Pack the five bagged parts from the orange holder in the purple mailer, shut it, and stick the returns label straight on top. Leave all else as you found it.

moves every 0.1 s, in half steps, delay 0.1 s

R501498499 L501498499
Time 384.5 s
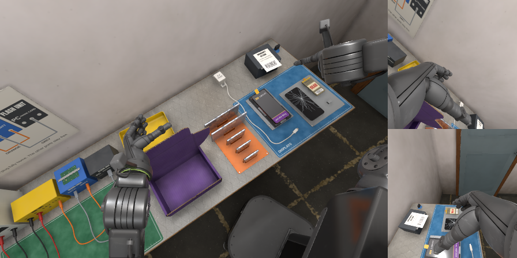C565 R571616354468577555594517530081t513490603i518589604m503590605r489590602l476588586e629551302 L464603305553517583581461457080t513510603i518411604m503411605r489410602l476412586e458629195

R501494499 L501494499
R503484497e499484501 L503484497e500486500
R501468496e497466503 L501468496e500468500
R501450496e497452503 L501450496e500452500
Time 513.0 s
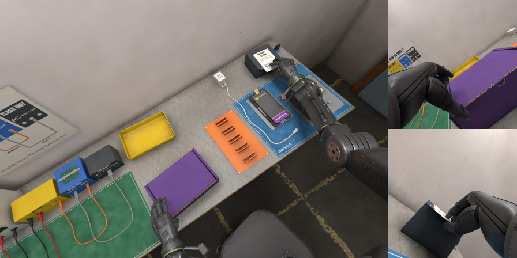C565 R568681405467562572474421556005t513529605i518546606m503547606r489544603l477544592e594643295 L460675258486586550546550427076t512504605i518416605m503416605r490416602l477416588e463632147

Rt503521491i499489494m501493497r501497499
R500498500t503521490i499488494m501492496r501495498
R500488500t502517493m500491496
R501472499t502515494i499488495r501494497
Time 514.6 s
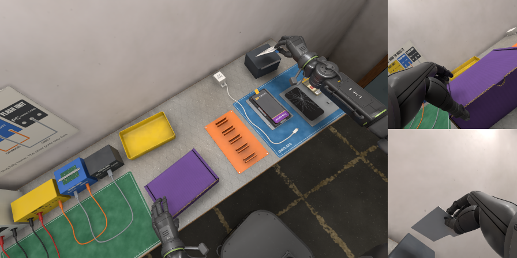C565 R562649398460562568468421553000t515535603i522542604m503544605r490540601l477541592e628634293 L461675258486586550546550427076t512504605i518416605m503416605r490416602l477416588e463632147

R421498396503452500500i494489494m501493496
R419500394503452500500
R421500396503454500500e499518479
R421500396501454501500e493518484
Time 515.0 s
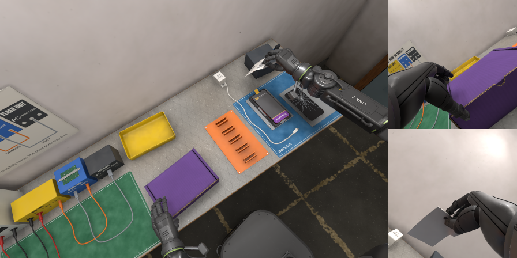C565 R549648381444561556456421543000t515535603i523541604m504544605r490540601l477541592e630635290 L460675258486586550546550427076t512504605i518416605m503416605r490416602l477416588e463632147

R421502396501452501500
R419502394501452501500
R418500396503452500500i494488494r500499500
R419500397503452500500
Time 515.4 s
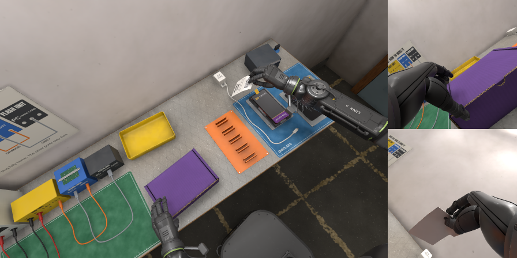C565 R534649362431561539446421529000t514535603i522541604m504544605r490540601l477541592e629637287 L460675258486586550546550427076t512504605i518416605m503416605r490416602l477416588e463632147

R419500397503452500500
R419500397501454501500t503516493i499489495
R416500397501454501500e456512515
R416500397503452500500e447514515
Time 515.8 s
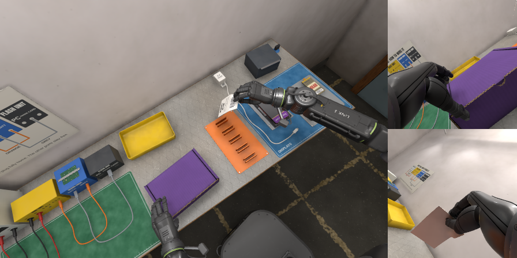C565 R519650343423561519440421512000t513535603i518543605m504543604r490539601l477541592e625638289 L460675258486586550546550427076t512504605i518416605m503416605r490416602l477416588e463632147

R416500397503452500500i496487493r500499500
R416500397503452500500
R416500397501454501500
R415500399503454500500t504516493i501490495
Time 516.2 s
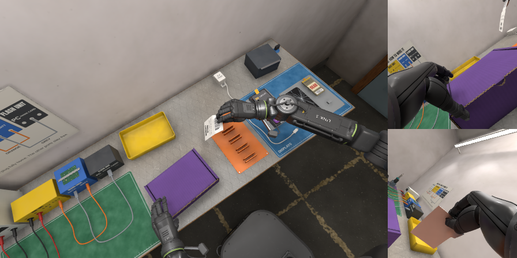C565 R504651324421561497439421494000t513535603i516543604m504543604r490538601l477541592e616640292 L460675258486586550546550427076t512504605i518416605m503416605r490416602l477416588e463632147

R415500399503454500500
R414502400503452500500
R412504399501452501500t502516493i499487494r500499500e391508503
R412506399501454501500e384506496
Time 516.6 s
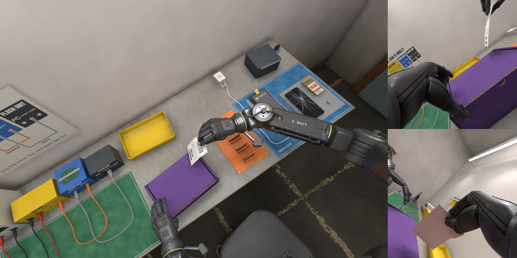C565 R489652306425561476443421477000t515535603i518543605m504542604r490538601l477541592e602642295 L460675258486586550546550427076t512504605i518416605m503416605r490416602l477416588e463632147

R415506401503456500500e384500490
R422506409503460500500
R440504427503466500500
R460502447501476499500
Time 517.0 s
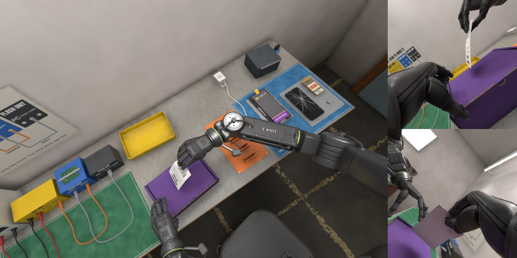C565 R473653288434561456452421462000t514535603i518543605m504542604r490537601l477541592e581642294 L460675258486586550546550427076t512504605i518416605m503416605r490416602l477416588e463632147

R479500470
hold
hold
hold
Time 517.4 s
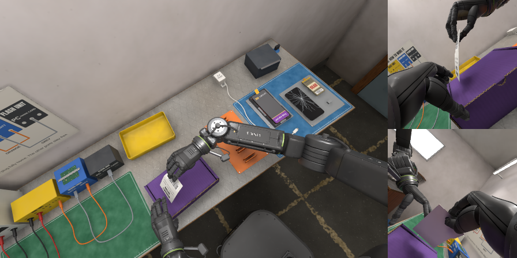C565 R468654281440562450456422456000t514535603i518543605m504542604r490537601l477541592e573641293 L460675258486586550546550427076t512504605i518416605m503416605r490416602l477416588e463632146

hold
Rt501516493m500495498
hold
hold
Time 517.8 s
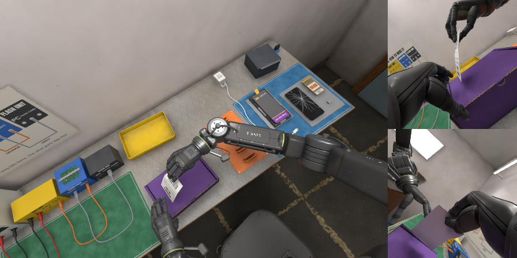C565 R468654281439562450456422456000t514535603i518543605m504542604r490537601l477541592e573641293 L460675258486586550546550427076t512504605i518416605m503416605r490416602l477416588e463632146

R504498501
hold
hold
hold
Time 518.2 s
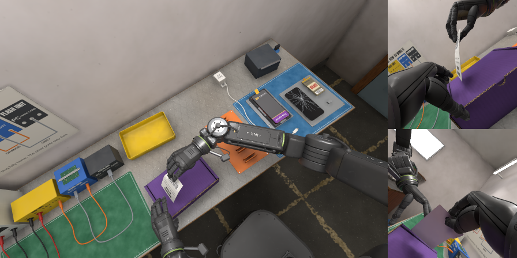C565 R468654281439562450456422456000t514535603i518543605m503543604r490537601l477541592e573641293 L460675258486586550546550427076t512504605i518416605m503416605r490416602l477416588e463632146

R503512500506500506500
R504524499510502510500
R506536500510504510500
R508538503
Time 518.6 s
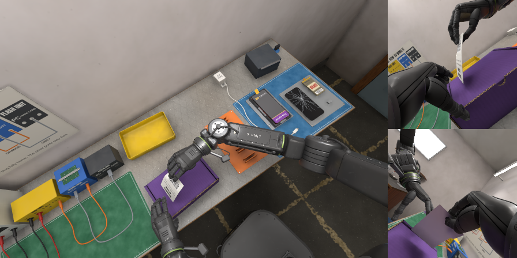C565 R468657281437562453458422454000t514535603i518543605m503543604r490537601l477541592e573641292 L460675258486586550546550427076t512504605i518416605m503416605r490416602l477416588e463632146

R514536509
R521532513
R524530516t500515493i498486493m501494497
R525530517 L504500501
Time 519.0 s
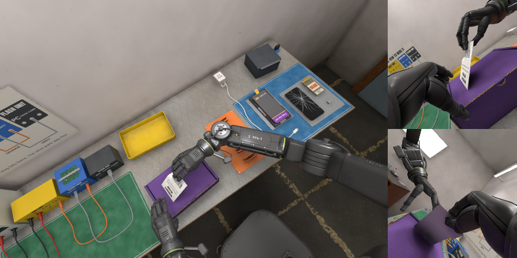C565 R470663283435561454459422453000t514535603i518543605m503543604r490537601l477541592e574643290 L460675258486586550546550427076t512504605i518416605m503416605r490416602l477416588e463632146

R524532516 L513506507500496500500
R521532513 L522516517500492500500
R520534512 L535526527500490500500
R517534512 L541532533500488500500
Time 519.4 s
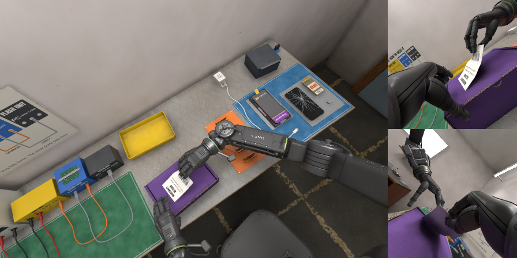C565 R474669286435561454459422453000t514535603i518543605m504543605r490537601l477541592e575644290 L462677260485586549548550428076t512504605i518416605m503416605r490416602l477416588e465634148

R515534510 L538534530500490500500e535544539
R513530507 L529536522500492500500e528534531
R508520503 L517532512
L508526503
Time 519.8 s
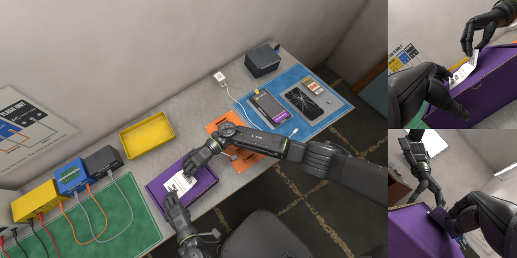C565 R476675288435561454459422453000t514535603i518543605m504543605r490537601l477541592e575644289 L468684265482586548552550431076t512504605i518416605m503416605r490416602l477416588e471642154

L503516500
hold
Lm500503501
Lm500504501
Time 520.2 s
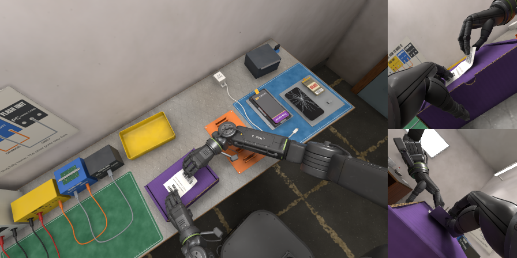C565 R476676288435561454459422453000t513535603i518543605m504543605r490538602l477541592e574644289 L469686265481585549552551432077t512504605i518416605m503413605r490415602l477416588e473644155

Rm500495497r501498499
Rt501512495i498490495m500496497 Li499501500m500505501r500501499
Rt500504499i499497499m500499500r500499500
Rt500499500i501500500m500501500r500501500l500501500 Lm500506501
Rt500499500i502501500m500501500r500502500l500502500 Li500501500
Rt500498500i501502500m500502500r500502500l500503500 Lm500507501r500500501
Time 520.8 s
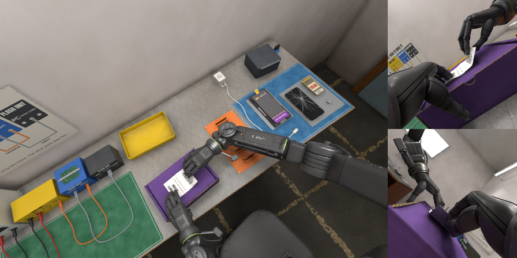C565 R477676288436561454459422453000t514534603i518544605m504543605r490539602l477542592e574644289 L469686265481585549552551432077t512504605i517416605m503414605r490416601l477416588e473644155

Rt500498500i500503500m500503500r500503500l500503500
Rt500493500i500507500m500508500r500507500l499506500 Lm500508502
Rt499489500i500509500m500510500r500514500l500512500
Rt499488501l500511500 Lm500509502
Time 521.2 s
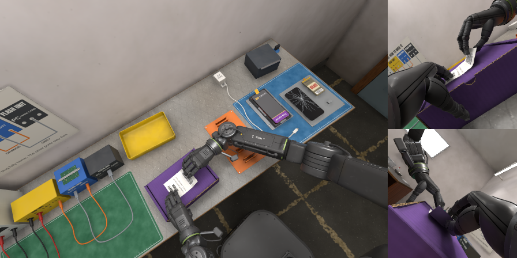C565 R477676287436561454459422453004t514531603i519547605m504547605r490543602l477546592e574644289 L469686265481585549552551432076t512504605i517416605m503414605r490416602l477416588e473644155

Rt498489501i499505501m499504501r500509500l500508500
R503500503t498492501m499502501 Lm500510501
R513496510i499501500
R527494522t498498500
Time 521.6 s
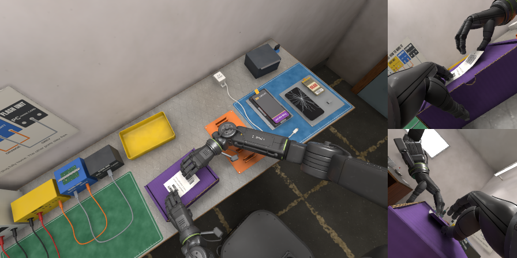C565 R477676287436561454459422453024t514518604i518555606m504555605r490555602l477557592e574644289 L469686265481585549552551432076t512504605i517417605m504414605r490416602l477416588e473644155

R543492533500500497500t498499500 Lm499511500
R555492542500500494500t500504500
R569494550502502490500t501506500
R577500556502504484500 Lm500511501
